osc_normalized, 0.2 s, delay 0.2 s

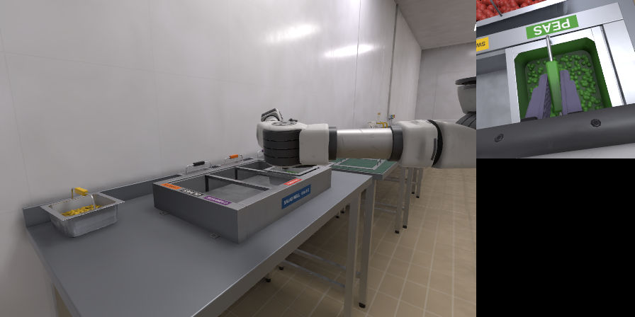R 730 -374 129, -12 -65 -75, -98 17 0, 14. Base. Camera 408 583 312, 51 -84 -17, -86 -52 -2

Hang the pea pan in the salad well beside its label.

[-0.022, -0.015, -0.006, 0.000, 0.000, 0.000, 1.00, 0.000, 0.000, 0.000]
